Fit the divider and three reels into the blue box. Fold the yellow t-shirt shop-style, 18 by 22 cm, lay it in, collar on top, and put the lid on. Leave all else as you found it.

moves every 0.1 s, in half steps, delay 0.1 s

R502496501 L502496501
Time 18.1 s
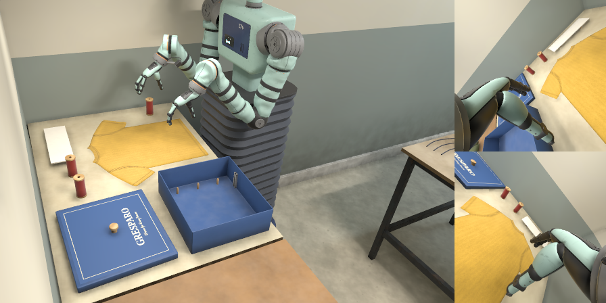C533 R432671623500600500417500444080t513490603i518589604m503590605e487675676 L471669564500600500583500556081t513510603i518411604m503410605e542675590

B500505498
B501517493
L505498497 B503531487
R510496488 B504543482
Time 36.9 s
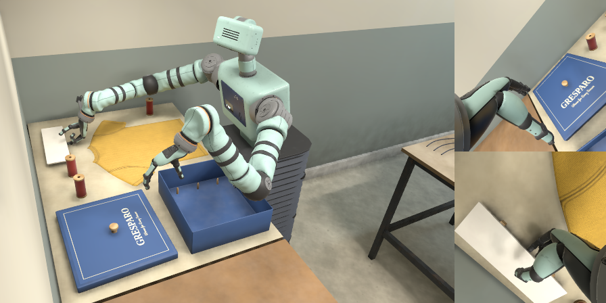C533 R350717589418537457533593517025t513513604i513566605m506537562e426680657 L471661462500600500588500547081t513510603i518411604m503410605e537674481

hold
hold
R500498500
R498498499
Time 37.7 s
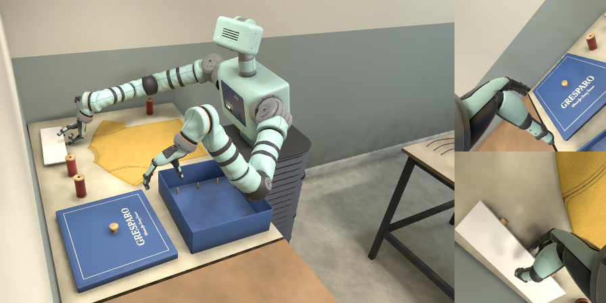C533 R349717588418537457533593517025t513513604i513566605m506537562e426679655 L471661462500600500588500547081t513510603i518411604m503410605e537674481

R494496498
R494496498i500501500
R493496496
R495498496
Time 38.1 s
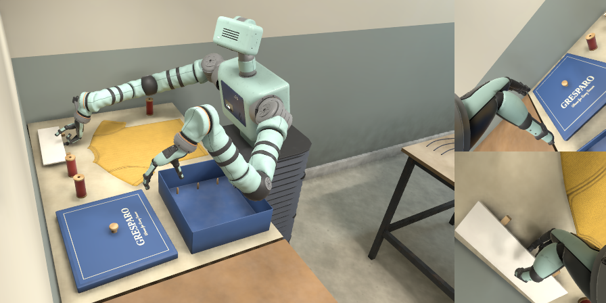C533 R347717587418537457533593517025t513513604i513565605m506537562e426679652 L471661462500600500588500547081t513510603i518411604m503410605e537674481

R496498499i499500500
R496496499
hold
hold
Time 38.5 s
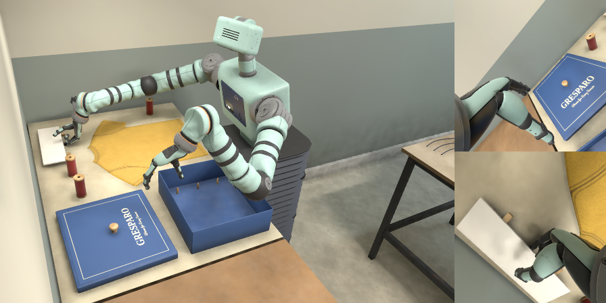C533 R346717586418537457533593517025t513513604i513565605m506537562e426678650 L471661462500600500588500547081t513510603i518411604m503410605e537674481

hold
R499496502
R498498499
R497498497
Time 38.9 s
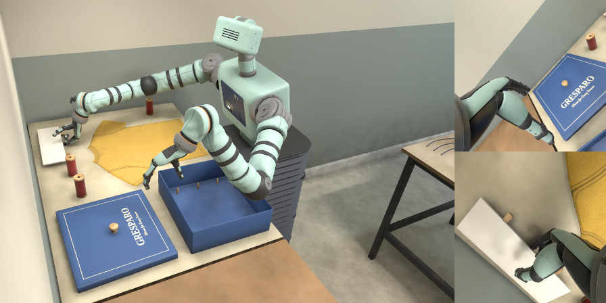C533 R345717586418537457533593517025t513513604i512566605m506537562e426678650 L471661462500600500588500547081t513510603i518411604m503410605e537674481

R494496498i500501500
R494496498
R496498501
hold
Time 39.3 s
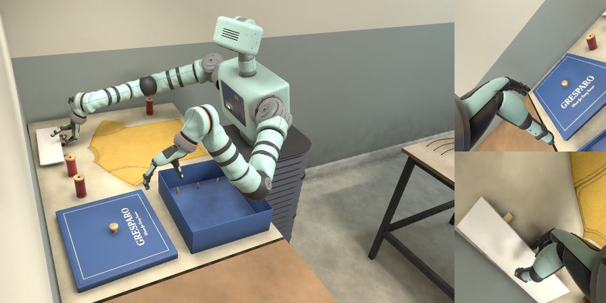C533 R344717585418537457533593517025t513513604i512566605m506537562e426677647 L471661462500600500588500547081t513510603i518411604m503410605e537674481

R501496503
hold
hold
Rt500502500i501498500
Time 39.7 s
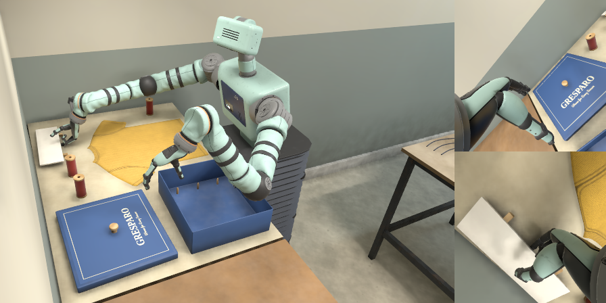C533 R343717585418537457533593517025t513513604i512566605m506537562e426677647 L471661462500600500588500547081t513510603i518411604m503410605e537674481

Rt500505500i501495500
Rt500512498i501488498m500500498
Rt501518496i502482496m500500497
Rt500499500i500501500m500500501
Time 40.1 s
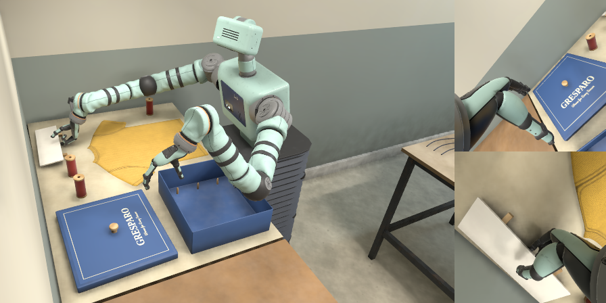C533 R343717585418537457533593517018t513518604i513560605m506537562e426677647 L471661462500600500588500547081t513510603i518411604m503410605e537674481

Ri499507502m500500502
Rt500493502i499506502
Rt500498501
Rt500502501i500498500
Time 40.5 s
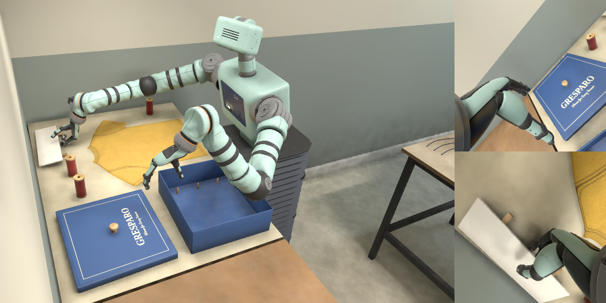C533 R343717585418537457533593517016t513519604i513560605m506537562e426677647 L471661462500600500588500547081t513510603i518411604m503410605e537674481

Rt500504500i500497500
R504496501t501511498i501490498m500500498
Rt500503499i500497499m499500500
Rt499498500i499501500
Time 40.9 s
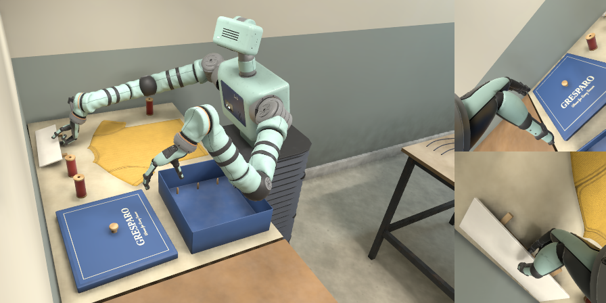C533 R343717585418537457533593517007t513525604i514553605m506537562e426677647 L471661462500600500588500547081t513510603i518411604m503410605e537674481

Rt499498501i499502501m500500501
Rt500503500i500497500
R503496503t500501500i500499500
Rt500506499i500495499m500500499
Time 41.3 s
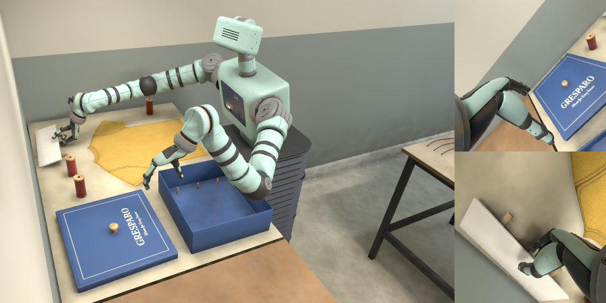C533 R343717585418537457533593517009t513524604i513554605m505537562e426677647 L471661462500600500588500547081t513510603i518411604m503410605e537674481

Rt500499500i500501500m499500500
Rt500500501i500499501m500500501
Rt500502500i500498500m500500501
Rt500500501i500499500
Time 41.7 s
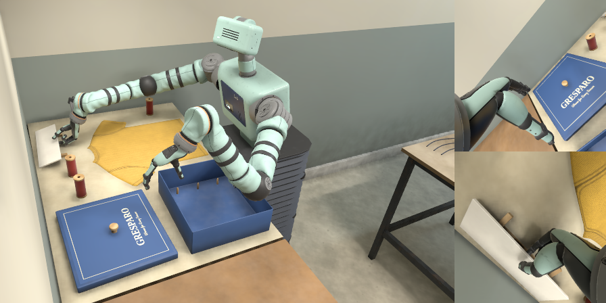C533 R344717585418537457533593517006t513526604i513553605m505537563e426677647 L471661462500600500588500547081t513510603i518411604m503410605e537674481

hold
Rt500501500i500499500
Rt500505498i500496499m500500499
R503496503t501512496i502489497m500500497
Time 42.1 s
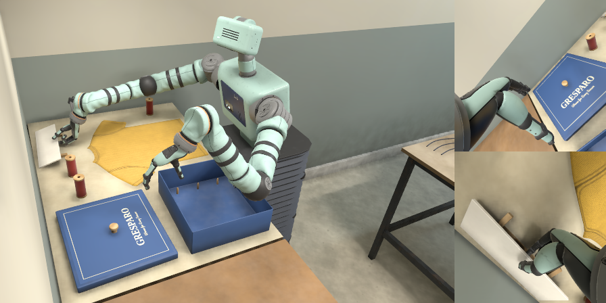C533 R344717585418537457533593517004t513527605i513551605m505537563e426677647 L471661462500600500588500547081t513510603i518411604m503410605e537674481

Rt502520492i503481492
Rt503526487i505475486m500500497
Rt503525487i505476486m500500497
Rt503526486i505475485
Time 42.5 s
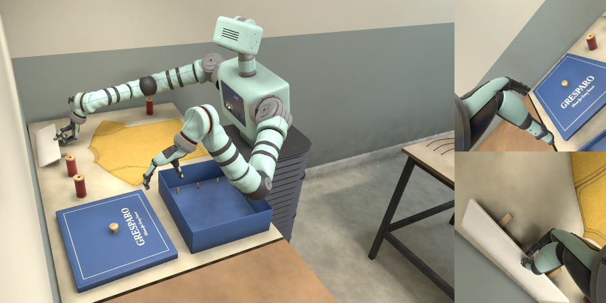C533 R344717585418537457533593517000t513534603i514546604m505537560e426677647 L471661462500600500588500547081t513510603i518411604m503410605e537674481

Rt504526485i506474484m500500497
Rt504527485i506472483
Rm500500497
hold
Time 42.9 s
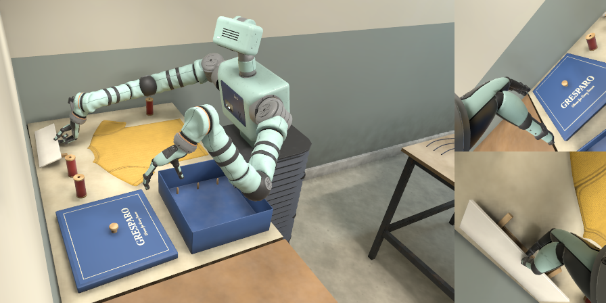C533 R344717585418537457533593517000t513534602i514546604m505537556e426677647 L471661462500600500588500547081t513510603i518411604m503410605e537674481

hold
Rt504528484m500501498
hold
hold
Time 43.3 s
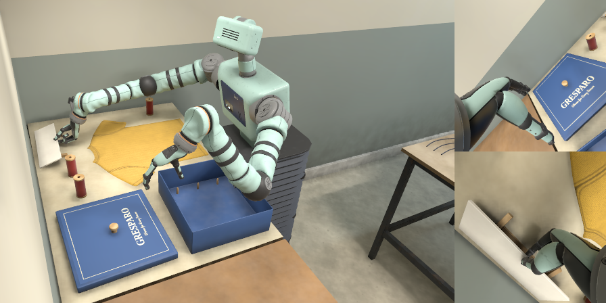C533 R344717585418537457533593517000t513534603i514546604m505538554e426677647 L471661462500600500588500547081t513510603i518411604m503410605e537674481

hold
R507490504501502498500
R511484505502502494500
R511478505502502492500
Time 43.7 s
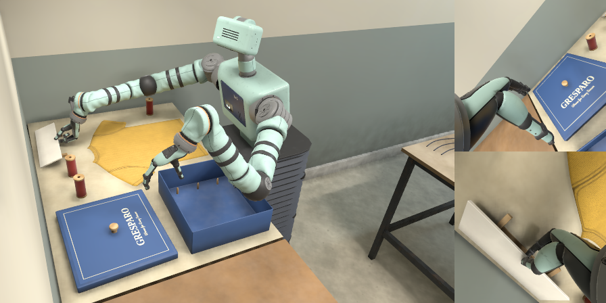C533 R344716585418539458535592517000t513534603i514546604m505538553e426677647 L471661462500600500588500547081t513510603i518411604m503410605e537674481

R511476505502504492500
R513474506504504493500
R515472507505504491500
R515470505503506490500
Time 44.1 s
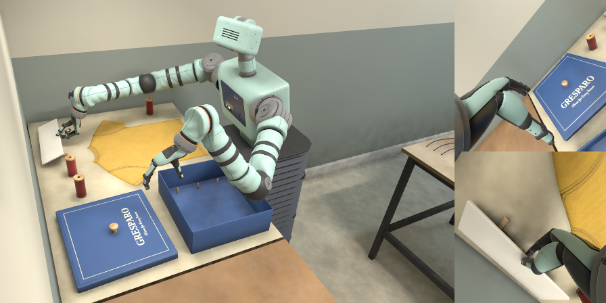C533 R347712586419545461540590519000t513534603i514546604m505538553e425674647 L471661462500600500588500547081t513510603i518411604m503410605e537674481

R517470505504506489500
R517470507505504489500
R515470507505504491500
R515470507505506491500
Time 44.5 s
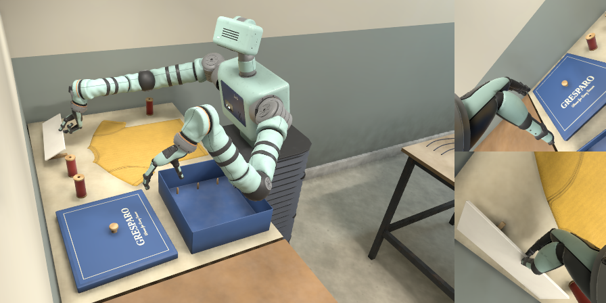C533 R349707587421551465547586520000t513534603i514546604m505538553e424671647 L471661462500600500588500547081t513510603i518411604m503410605e537674481

R515472507505506489500
R513474506503504490500
R513476506502504492500
R511478505502504492500
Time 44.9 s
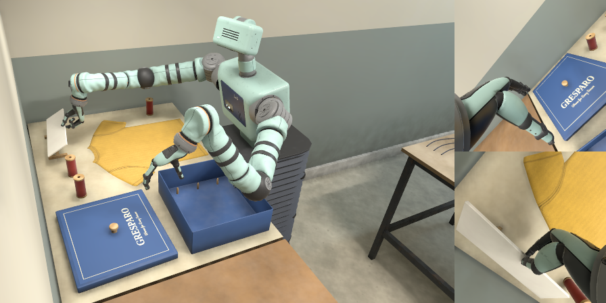C533 R352701588424559471555581521000t513534603i514546604m505538553e423667645 L471661462500600500588500547081t513510603i518411604m503410605e537674481

R509482505502502494500
hold
hold
R503496503
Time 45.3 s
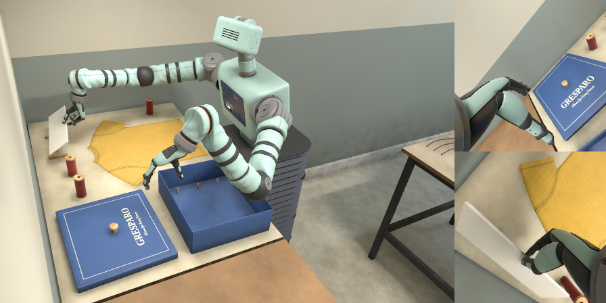C533 R354698589426561472558579521000t513534603i514546604m505538553e423665644 L471661462500600500588500547081t513510603i518411604m503410605e537674481

hold
R505496504500502500500
R510490503501504498500
R515482505499506496500
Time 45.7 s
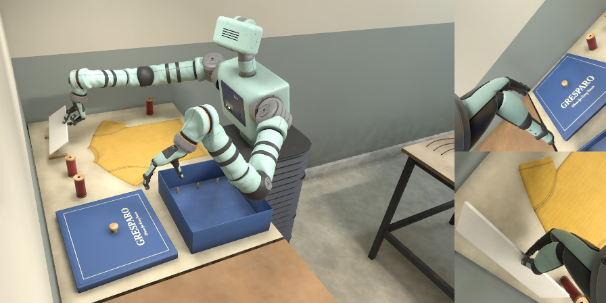C533 R354698589426562473558579520000t513534603i514546604m505538553e423665644 L471661462500600500588500547081t513510603i518411604m503410605e537674481

R519478506498508493500
R522478505496510492500
R524478503496510492500
R527478502496512492500
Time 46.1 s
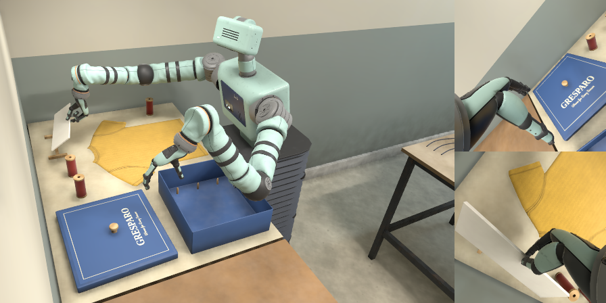C533 R357695589427564476562576516000t513534603i514546604m505538553e423663646 L471661462500600500588500547081t513510603i518411604m503410605e537674481

R529476501497512491500
R531476501497512491500
R534476500497512491500
R536474499497514491500
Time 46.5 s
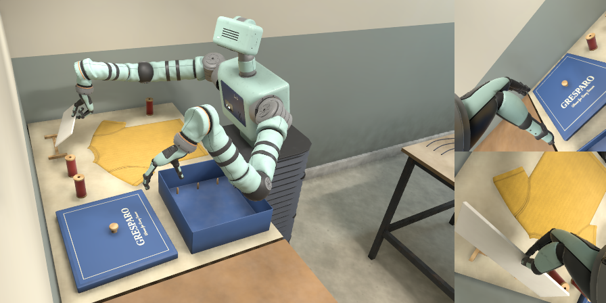C533 R364690589430569482569572507000t513534603i514546604m505538553e422662647 L471661462500600500588500547081t513510603i518411604m503410605e537674481

R541472496495514490500
R544472495495514488500
R547474491495516488500
R549474490495516488500
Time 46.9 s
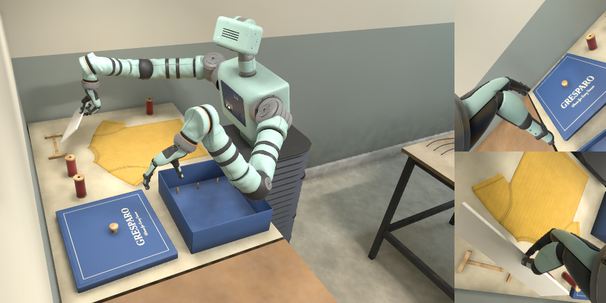C533 R373684588433574487574567496000t512534603i514546604m505538553e422659649 L471661462500600500588500547081t513510603i518411604m503410605e537674481

R554474487493516487500
R557476484493516487500t506527484
R560476483496518486500
R563476480494518486500
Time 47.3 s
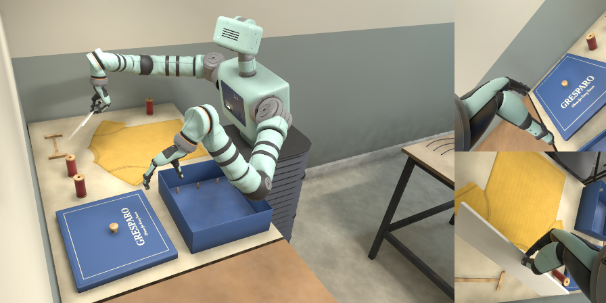C533 R385680585438578492578560484000t513534603i514546604m505538553e421655651 L471661462500600500588500547081t513510603i518411604m503410605e537674481

R566478476494518486500
R568478477494518486500
R571480474494518486500
R572480472494518486500
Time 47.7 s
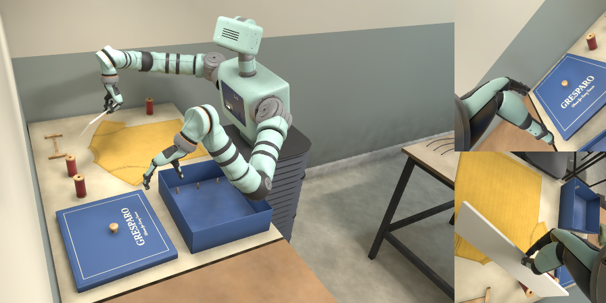C533 R400676579446584497581551470000t513534603i514546604m505538553e421650651 L471661462500600500588500547081t513510603i518411604m503410605e537674481

R574482471494518486500
R575484467494518486500
R576486465492518485500
R576486465492518485500
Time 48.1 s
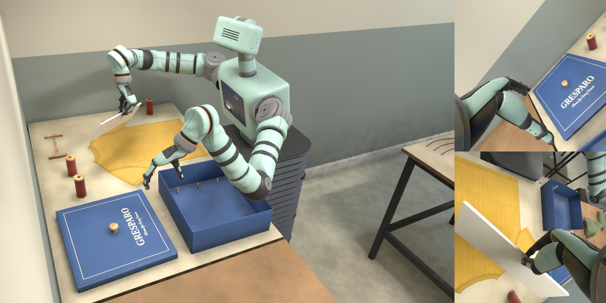C533 R417673572455589501580541457000t513534602i514546604m505538553e422647648 L471661462500600500588500547081t513510603i518411604m503410605e537674481

R578488464494518486500e504504468 L501496503
R579490462494518486500
R577490461494518486500
R575492460493518487500
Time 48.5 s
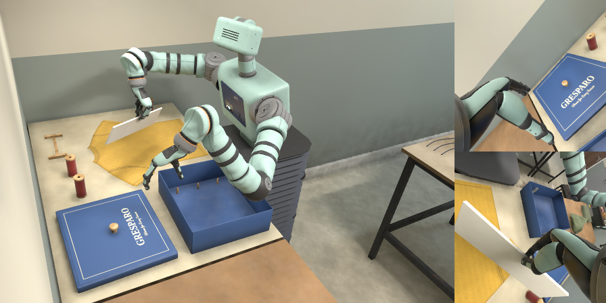C533 R432671564463593503577532445000t513534602i514546604m505538553e422647641 L471661462500600500588500547081t513510603i518411604m503410605e537674481

R575494462492518487500
R573494462492518487500
R571498461493518487500
R571500461493516487500
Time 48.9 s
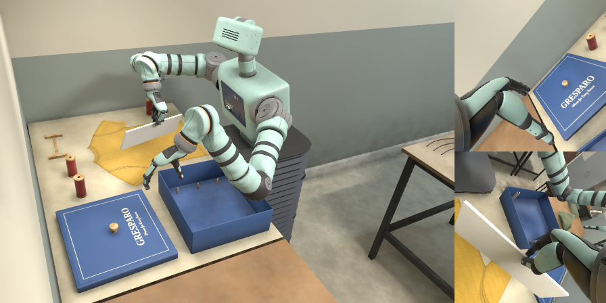C533 R449670555472596503571523433000t513534602i514546604m505538553e424646633 L471661462500600500588500547081t513510603i518411604m503410605e537674481

R569498461493516487500
R564500461493516487500
R562502463493516487500
R559500464493514489500e519514460
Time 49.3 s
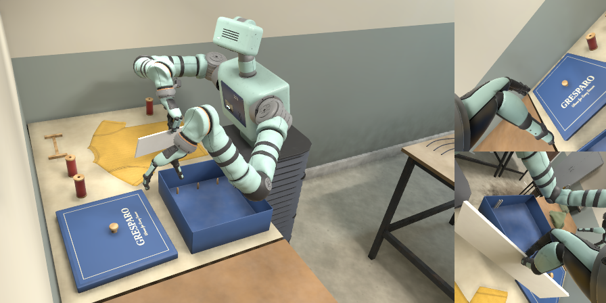C533 R466671545483598502562513423000t513534602i514546604m505538553e428645624 L471661462500600500588500547081t513510603i518411604m503410605e537674481

R557502465495514490500
R552504468495514490500
R549504469495514490500
R547504471494512492500
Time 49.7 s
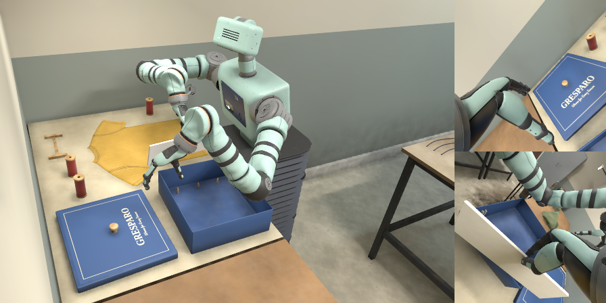C533 R478673536491600501554506416000t513534602i514546604m505538553e432647616 L471661462500600500588500547081t513510603i518411604m503410605e537674481

R544504472494512492500
R542504473494512492500
R539504476496510492500
R534504477496508492500
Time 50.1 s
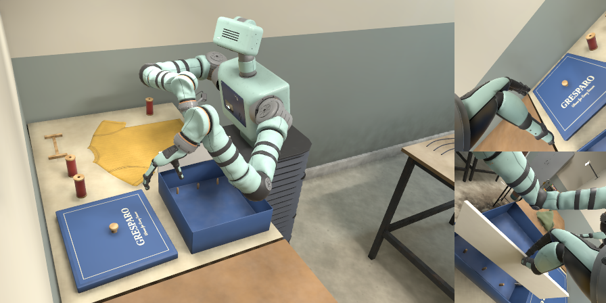C533 R487674530496600498547500412000t513534602i514546604m505538553e436647609 L471661462500600500588500547081t513510603i518411604m503410605e537674481

R531504480495508494500
R528502484495508494500
R518500491
R504498499498502499500
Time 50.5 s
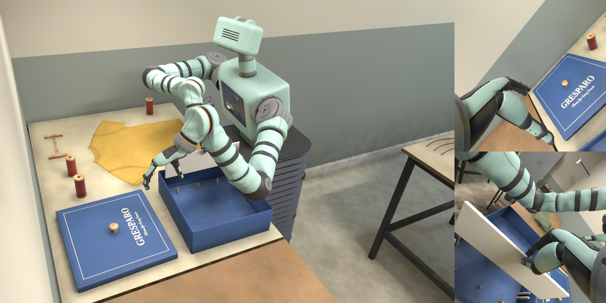C533 R494676524501600496541496409000t513534602i514546604m505538553e440648604 L471661462500600500588500547081t513510603i518411604m503410605e537674481

hold
R501496504
hold
R501500503
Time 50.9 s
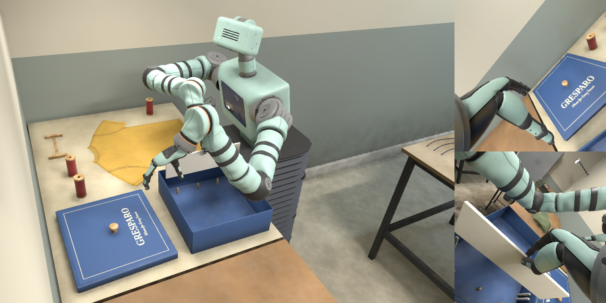C533 R494676524501600496540495409000t513534602i514546604m505538553e441648604 L471661462500600500588500547081t513510603i518411604m503410605e537674481

R501504504498500499500
R501506504496500499500
R501508504496500499500
R501508504496500499500t506527485i507472482
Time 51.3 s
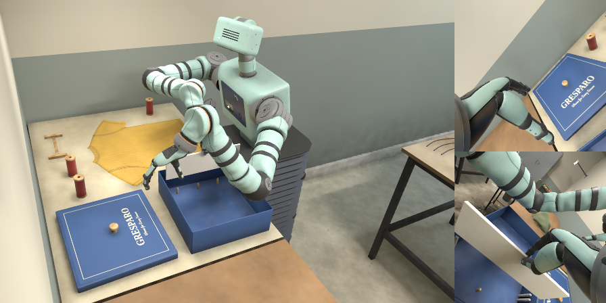C533 R495677524502600494540494409000t513534602i514546604m505538553e440650605 L471661462500600500588500547081t513510603i518411604m503410605e537674481

R501506503496500499500
R503506503496500499500
R501504504
R501500504498500499500
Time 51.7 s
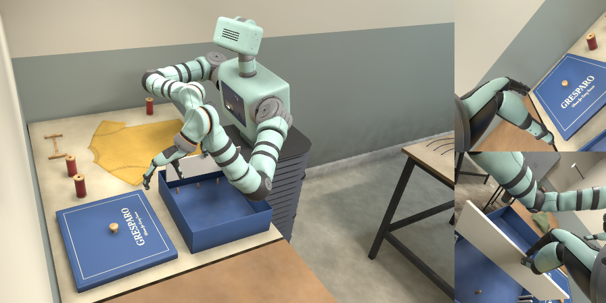C533 R495680524503600491540491409000t514534603i514546604m505538553e439653605 L471661462500600500588500547081t513510603i518411604m503410605e537674481

R501498503
hold
hold
hold
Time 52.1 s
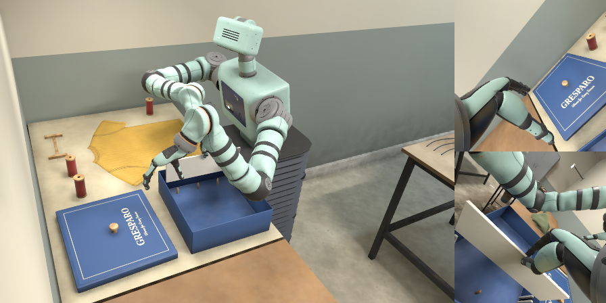C533 R495680524503600491540490409000t514534603i514546604m505538553e439653606 L471661462500600500588500547081t513510603i518411604m503410605e537674481

R501496503500498500500
R501498503
R501502503500498500500
R501506504
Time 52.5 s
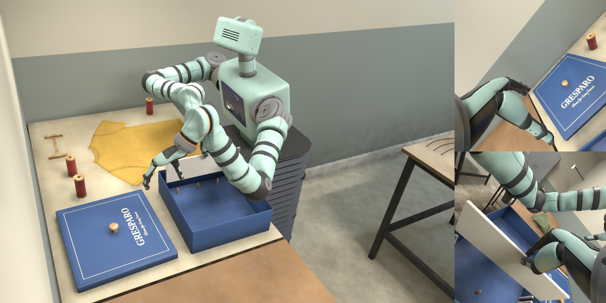C533 R495680524503600491541491409000t514534603i514546604m505538553e439653606 L471661462500600500588500547081t513510603i518411604m503410605e537674481

R501506504
R499506502
R501508503
R501508503
